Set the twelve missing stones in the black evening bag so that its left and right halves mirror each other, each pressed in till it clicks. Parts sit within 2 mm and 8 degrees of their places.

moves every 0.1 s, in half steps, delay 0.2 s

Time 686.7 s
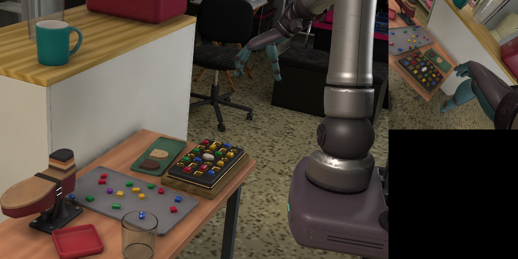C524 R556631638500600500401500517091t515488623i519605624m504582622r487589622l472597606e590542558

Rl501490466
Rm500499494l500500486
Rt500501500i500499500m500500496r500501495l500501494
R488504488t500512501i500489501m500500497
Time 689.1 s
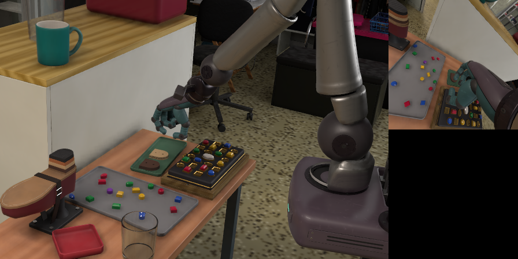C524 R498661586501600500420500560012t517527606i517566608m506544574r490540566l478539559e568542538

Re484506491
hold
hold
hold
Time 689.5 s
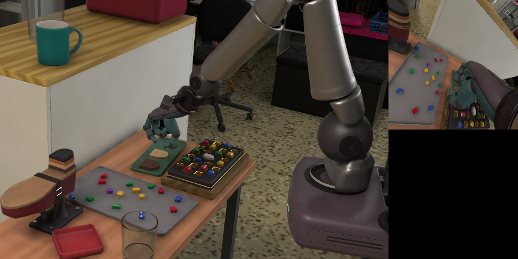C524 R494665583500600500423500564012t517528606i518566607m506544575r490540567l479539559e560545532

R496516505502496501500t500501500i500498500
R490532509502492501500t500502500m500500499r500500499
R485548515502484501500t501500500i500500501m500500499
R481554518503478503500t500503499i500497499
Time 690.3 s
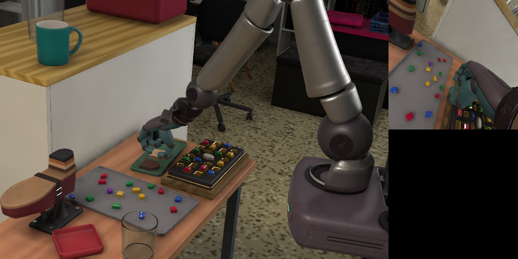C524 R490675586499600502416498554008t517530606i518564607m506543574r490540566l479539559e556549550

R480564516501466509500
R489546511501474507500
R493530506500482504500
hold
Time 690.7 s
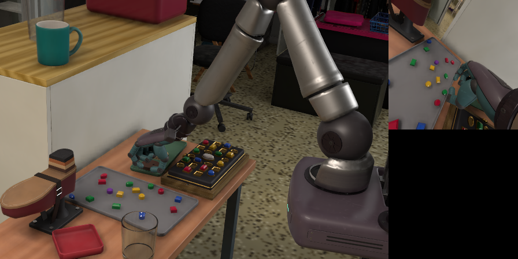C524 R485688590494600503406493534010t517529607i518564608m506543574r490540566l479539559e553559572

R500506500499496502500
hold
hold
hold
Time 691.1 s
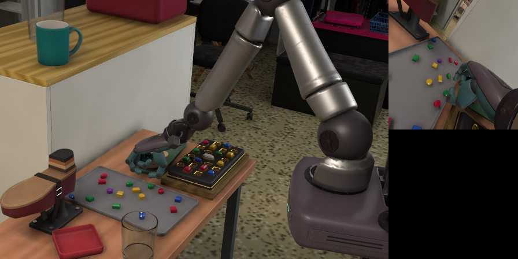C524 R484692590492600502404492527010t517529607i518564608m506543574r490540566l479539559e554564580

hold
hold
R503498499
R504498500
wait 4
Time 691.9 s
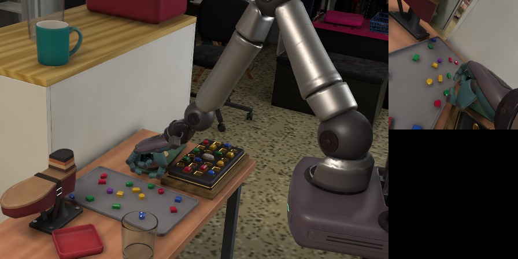C524 R484692590492600502404491527010t517529607i518564608m506543574r490540566l479539559e554564580

R502502501
R503506503
R503510503
R503510503
R502512501
R503512499
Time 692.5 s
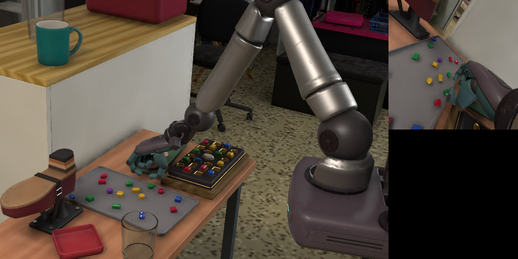C524 R485693591492600502404491527010t517529607i518564608m506543574r490540566l479539559e554565581

R501512498
R501510498
R500510500
R503512499
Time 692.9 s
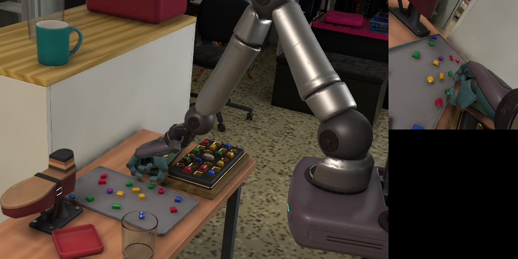C524 R485695591492600502404491527010t517529607i518564608m506543574r490540566l479539559e553566582

R503512499
R503512499
R502512501
R503498499
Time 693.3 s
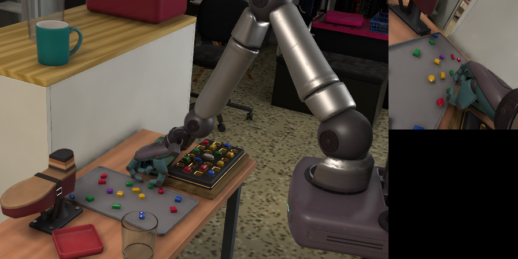C524 R485698591492600502404491527010t517529606i518564608m506543574r490540566l479539559e551568583

hold
hold
Rt500499501
hold
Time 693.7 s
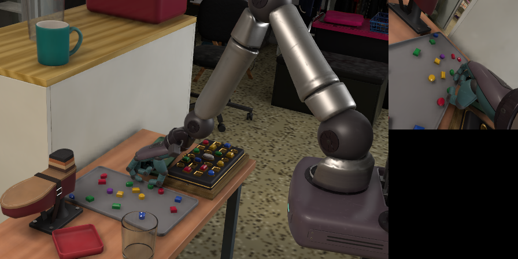C524 R485698591492600502404492527009t517530606i518564608m506543574r490540566l479539559e551568583

hold
R500496500t500499501
R503492499501500498500
R513488495496500483500
R525488491493500471500
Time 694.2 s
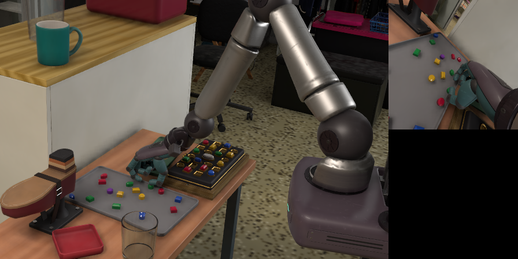C524 R485698591492600502404492527010t517529607i518564608m506543574r490540566l479539559e551568583

R523500492492500473500t500500499
R513512495
R504518500
R502516501
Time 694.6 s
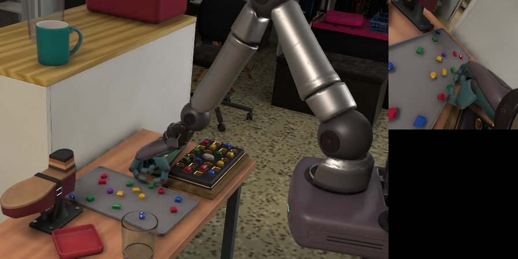C524 R488696590504600499404504527010t517529607i518564608m506543574r490540566l479539559e551564579

hold
hold
hold
Rt500505500i501495500
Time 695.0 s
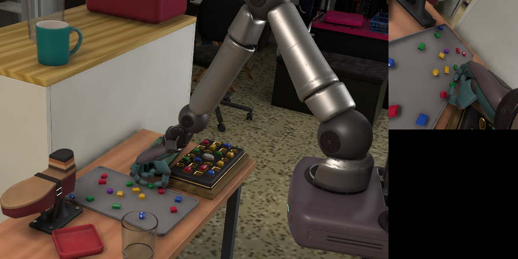C524 R489699590507600498404507527010t517529606i518564608m506543574r490540566l479539559e550566579

hold
Ri500495500
Rt500502500i500495500
R503500499t500498499i500499499
Rt501501498i501497497m500500498r500501499l500500499
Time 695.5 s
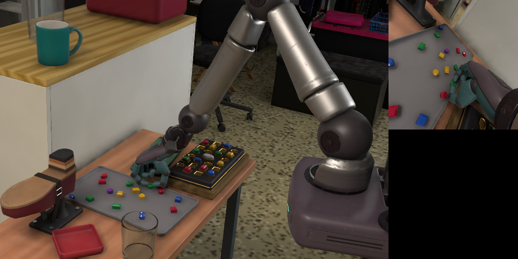C524 R488699590507600498404507527004t517533606i518560608m506543574r490540566l479539559e550566579

Rt501504497i501495496m500500497r500500497l500500497
Rt501505498i501495498m500500497
R502496501t500506498i501494498m500500497r500500497l501501497
R504482502m500500497r500500497
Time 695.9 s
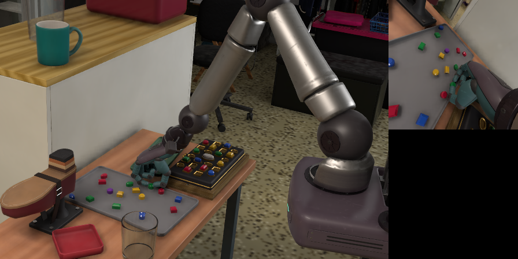C524 R489699590507600498404507527004t518532606i518559607m506544573r490540565l479539558e550566579

R511462511m500500497r500500497l501501498
R528440531m500500497r500500497l500500498
R550428556
R567430577m500500497r500501497l500500498
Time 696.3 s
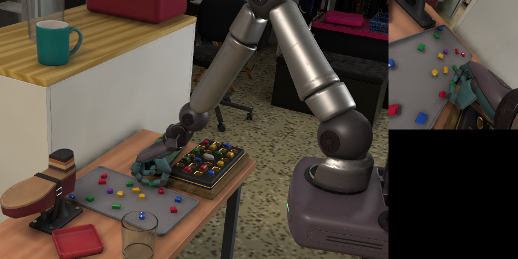C524 R489697590507600498404507527004t518533607i518559608m506544569r490540561l479540555e552564579

R578440588
R582456594499500502500m500500497l500501498
R581468596m500501498r499501499
R575484589
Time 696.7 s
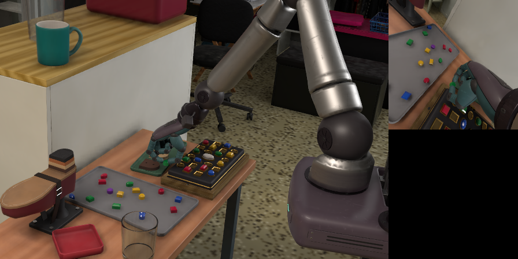C524 R499685602507600499404507527004t518533607i518559608m506544565r490541558l479540552e571559585

R564496575
R541512546m500501499r500501499l500501500
R520520519
R505520504
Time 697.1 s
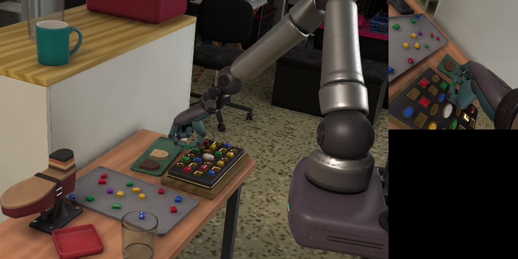C524 R512681618506600498404506526004t518533607i518559608m506545563r490541557l478541551e592563593

R501516498
R501508498
hold
hold
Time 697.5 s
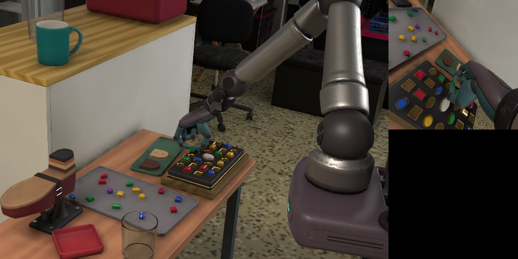C524 R514685621506600498404506527005t518533607i518559608m506545563r490542556l478542551e594566596

hold
R501508498
R503516499
R503520499
R500516500
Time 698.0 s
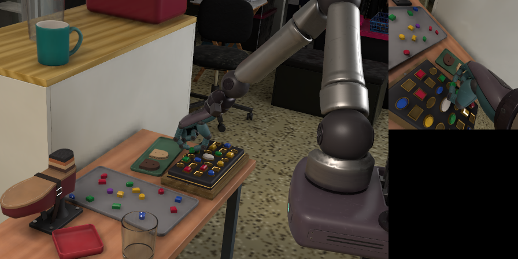C524 R515685620506600498404506527005t518533607i518559608m506545563r490542556l478542551e594566597

hold
hold
hold
hold
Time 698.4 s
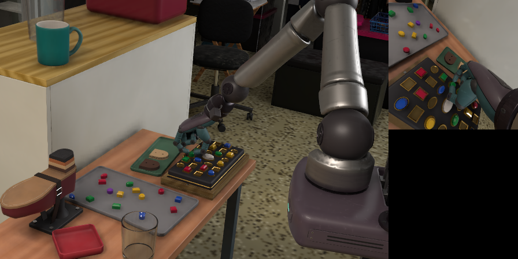C524 R514689621506600498404506527005t518533607i518559608m506545563r490542556l478542551e592568598

Rt500503498i501497498
Rt499500500i500499500
Rt500497500i500502500
Rt500495502i499505500
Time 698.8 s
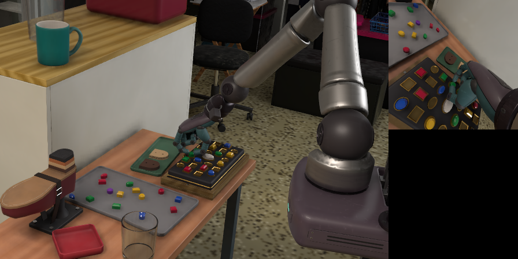C524 R515689621506600498404506527005t518533607i519559608m506545563r490542556l478542551e592568598

Rt500497500m500500501r500500501l500500501
Rm500499505r500500503l501498503
Rm500498507r500499503l500499503
Rm500498508r500498507l501498505
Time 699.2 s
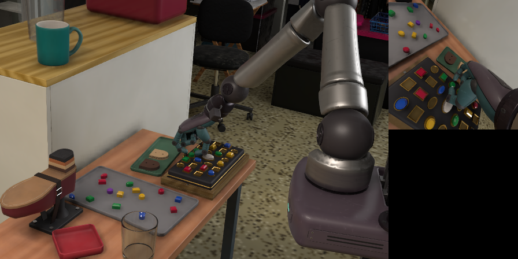C524 R515689621506600498404506527011t518529607i518564608m506545563r490542557l478542552e592568598

R501494498502500501500m500500506r500499505l500499503
R501484498503500503500m500500504l500500503
R494482499501500507500r500500502l500500502
R479488504502500510500r500500502l501499502
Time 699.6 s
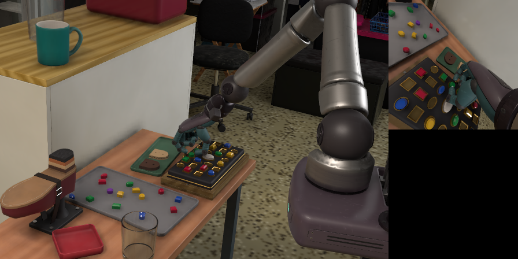C524 R515688621506600499404506527010t518529607i518564608m506543572r490540563l478539557e592568598

R471498507502500510500l501500501
R478508506r500500501l501500501
R496518500l500500501
R508528497
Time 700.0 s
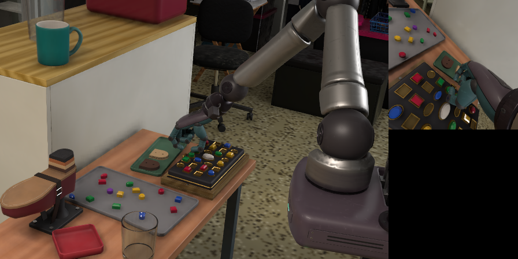C524 R511687622501600500404501527010t518529607i518564608m506543574r490540565l479539559e593568599

R513528495
hold
hold
Rt501496506
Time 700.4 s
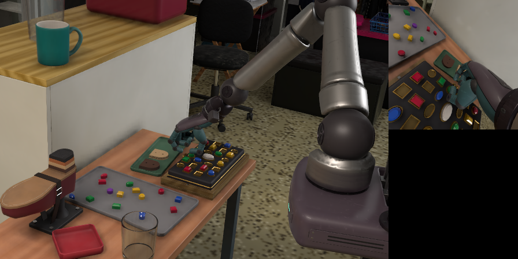C524 R511689622500600501404500527007t517532602i518564608m506543574r490540566l478539560e593570600

Rt501495507
Rt501494508
R501512498t501491508i500502500
R496502500t501489508
R491494496499498502500t501489508m500500501
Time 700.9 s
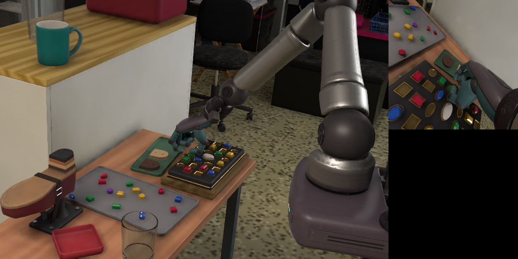C524 R512689622500600501404500527006t517533603i518565608m506543574r490540566l478539560e592570600

R487486490499494502500t501489507
R470484470499482502500
R439486444500466500500
R412494421500454500500t500499500
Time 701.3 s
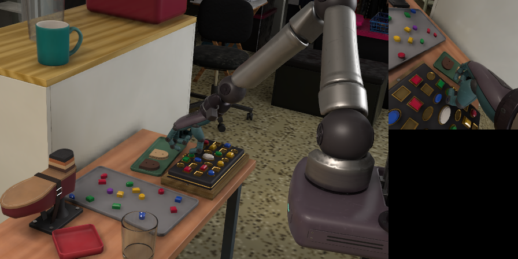C524 R509687621500600500403500525016t517524610i518566608m506543574r490540566l478539560e593569600

R399502411500450500500t499505496
R398514408500448500500t499507495
R398522408499448502500
R405526416499450502500
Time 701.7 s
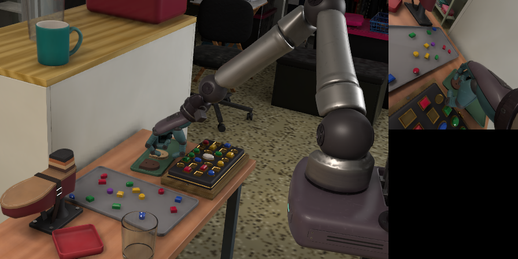C524 R494687608500600500400500498016t517524609i518566608m506543574r490540566l478539560e587574603

R420526429499454502500
R440524446500462500500
R461522464500474500500
R481516479500484500500
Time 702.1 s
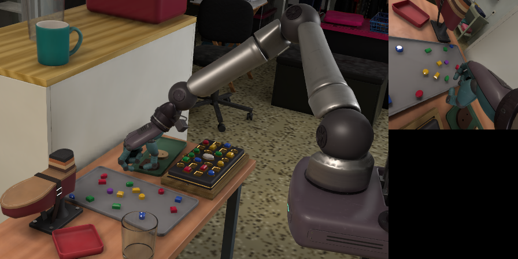C524 R478691594500600500405500468012t517527606i518566608m506543574r490540566l478539560e575586608

R493508491
hold
hold
R501514498499502502500
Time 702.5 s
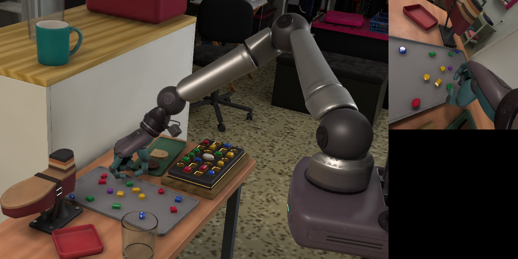C524 R474694590500600500409500459012t517527606i518566608m506543574r490540566l478539560e571592610

R501528498499504502500
R503532499
R500524500
R501512498
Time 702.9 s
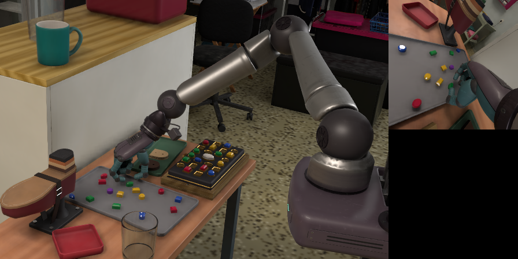C524 R474697590500600500408500460012t517527606i518566608m506543574r490540566l478539560e570594611

hold
hold
hold
Rt500502500i500495500
hold
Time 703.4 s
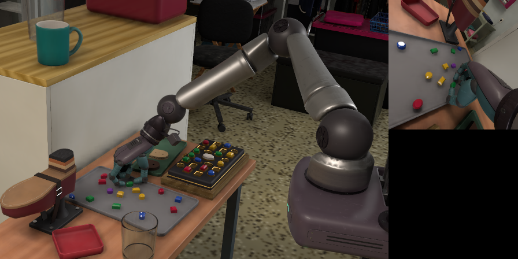C524 R474700590500600500408499461012t517527606i518566608m506543574r490540566l478539560e569596611

Rt500502500i500495500
Rt501503500i501494500
Ri501494500
Rt500499500i500499499
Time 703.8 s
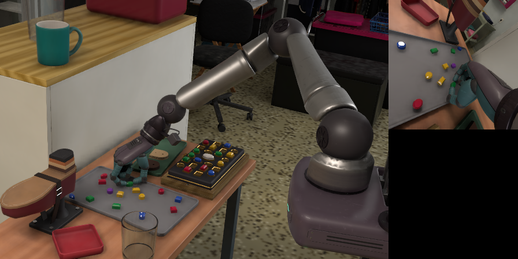C524 R474699590500600500408499461007t517530607i518561608m506543574r490540566l478539560e569596611

R503500499t500502498i501497497m500500498r500500499l500500499
Rt500505497i501495496m500500497r500500497l501500497
R506490501502504501500t500506497m500500497
R512474503502508501500t500504498m500500497r500500497l501501497
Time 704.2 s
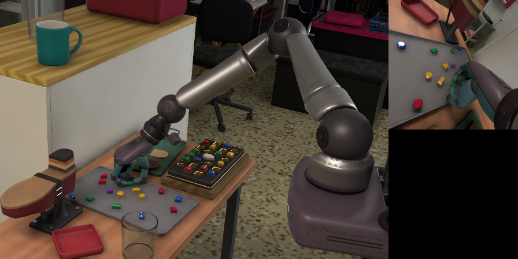C524 R474699590500600500408499461007t518530607i518560608m506543573r490540565l478539559e569596611

R532456512500518500500t499501498i500496498m500500497r500500497
R567442522499532502500m500500497l500500498
R596440535498546504500m500500497r500501498l500501498
R615448541498552504500t500501499m500501498
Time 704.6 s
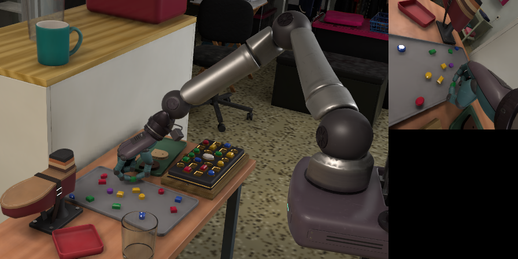C524 R477695592499600500406499467007t518530606i518561608m506543569r490540561l479540555e571591610

R623460544499554502500t500502499i501496498m500501498r500501498
R625470545501552503500t500503499i501495498l500500499
R626476545501552503500m500500498r499501498l500500498
R626482545501552503500t500504498i501494497m500500498r499501498l500501498
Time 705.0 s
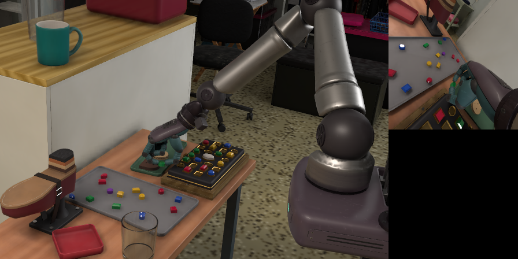C524 R497686599497600500400497498007t518530606i518561608m506544566r490541559l479541554e585573602

R621486543501550503500t500504497i501493496m500501498r500501498
R608490537501542503500t500505497m500501498r500501498
R580498528499530502500
R546512515500516500500t499502498i501495498
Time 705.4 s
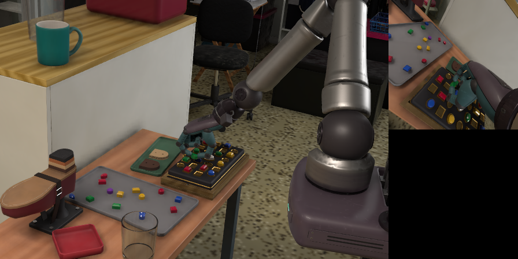C524 R519683607495600502404495529007t518531607i518561608m506545564r490542557l478542552e597561592

R517520505t499501498i501496498m500499501r500500501
R503518499m500499502l500499501
R500512500t499501499m500499503r500499502l501499502
R500504500
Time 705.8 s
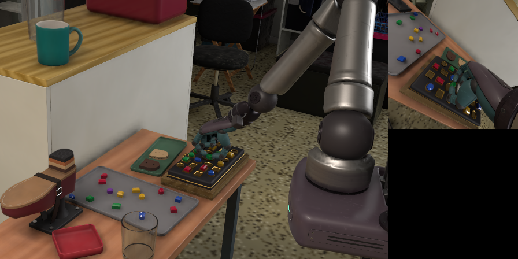C524 R527685610495600502408494538007t518530606i518561608m506545564r490543557l478542551e601560590

hold
hold
hold
hold
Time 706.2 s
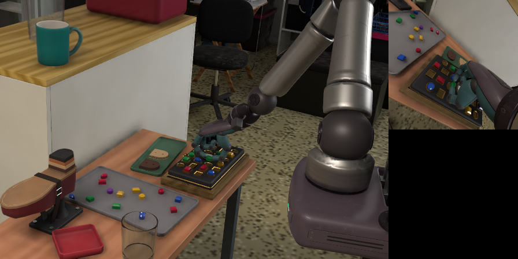C524 R526686610495600502408494538007t517530607i518561608m506544566r490542559l479541553e600561591

R500506496500504500500
R500512496500508500500
R500516496500508500500
R499512497
R501508498
hold
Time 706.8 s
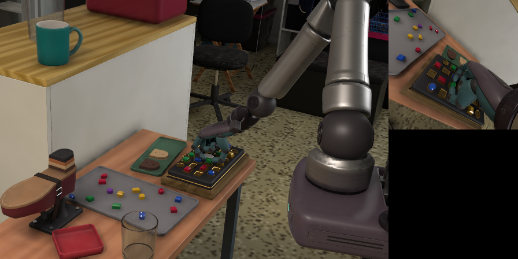C524 R526688610495600502409495541007t517530607i518561608m506544566r490542559l479541553e597561591

hold
hold
Rt500501499i500497499r500500501
Ri500499500r500500501
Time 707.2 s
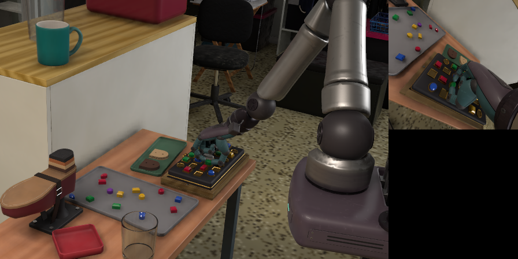C524 R526689610495600503409494542007t517530607i518561608m506544566r490542559l479541553e596561592

Rt500499500i500501500r500500499
Rt500496500i500503500r500500499
Rt500495501i500504500
Rt500498500i500504500m500500503r500500502l500500502
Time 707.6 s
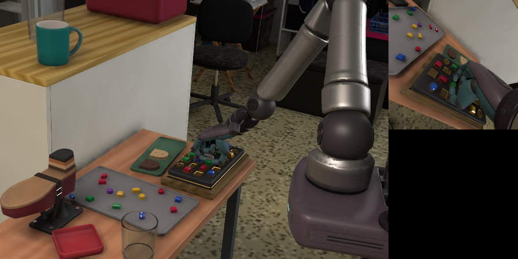C524 R526689610495600502409495542008t517530606i518561608m506544566r490542559l479541553e596561592

Rm500500506r500500503
Ri499502499r500500503
R501498498t500501500l500500502
R501488498501500503500r500500502
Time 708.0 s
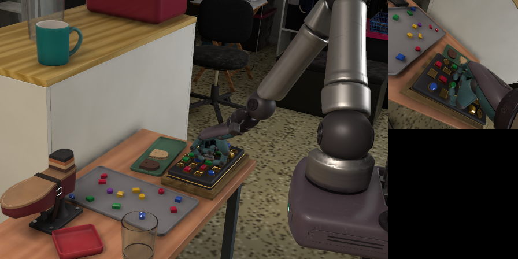C524 R526689610495600502409495542013t517527607i518566608m506544571r490542561l478541555e596561592

R498478499502500505500m500500501l500500502
R486480507504500511500m500500502r500500502
R472488514507500514500
R474502515506500511500i500499500l500499501
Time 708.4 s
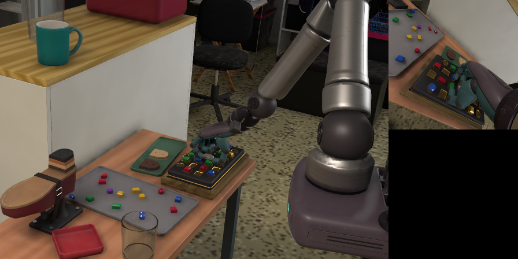C524 R526687610493600503410492542013t517527607i517567608m506544573r490542563l478541557e597561591

R484514506r500499501
R500524500
R509530493r500499501l501500501
R511526494r500499501
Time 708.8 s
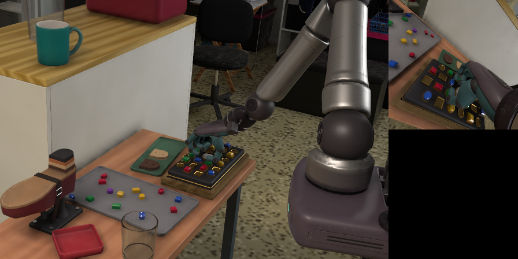C524 R522687612487599506410486542012t517528606i517566608m506544574r490541565l478540558e598563594

Rl501500501
Rt501494504
Rt501493505
Rt501492506
R503514499t501494507
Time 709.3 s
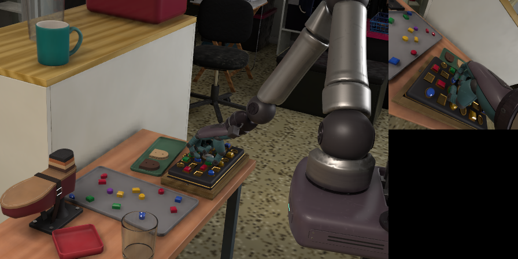C524 R523689611488599507410486542007t517532601i517566607m506544574r490540566l479540559e597564595

R498506499t500496505i500498500
R496498500t501499503i501496498m500500497r500500497l500500498
R491488496499498502500t501501502i501494498
R489482485500496500500t501502501i501495498m500500497r500500497l500500497
R478480454499494497500t500498502i499502502m500500502r500500502l500500502
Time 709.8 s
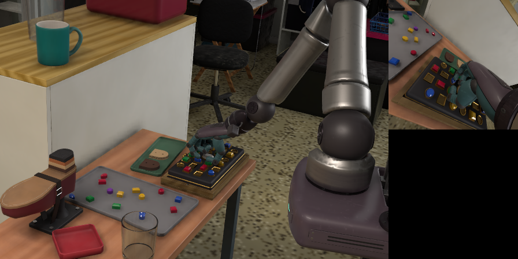C524 R523688611488599506410487542007t517532603i518564607m506544573r490540565l479540559e597564594

R468486421497490492500r500500502l500500502
R460498400497488492500
R456510394496486489500m500500502r500500501
R458520395496486489500
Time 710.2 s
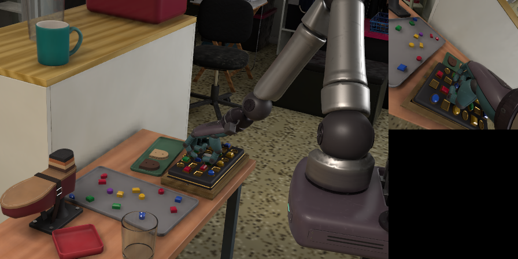C524 R519686605490599505408489539007t518531606i518563607m507544573r490540565l479539559e593560590

R458526399498486490500
R465530409498486490500
R472528427497488492500
R482524451498492495500
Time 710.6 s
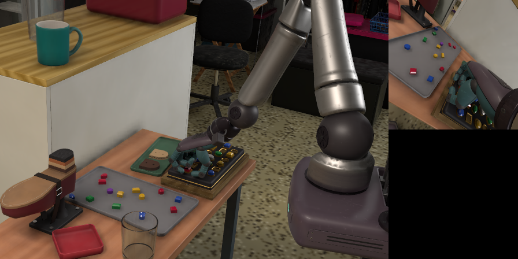C524 R512688587495600502405495531009t517530606i518564608m507544574r490540566l479540559e576557584

R488520471499494497500
R496512485
hold
hold
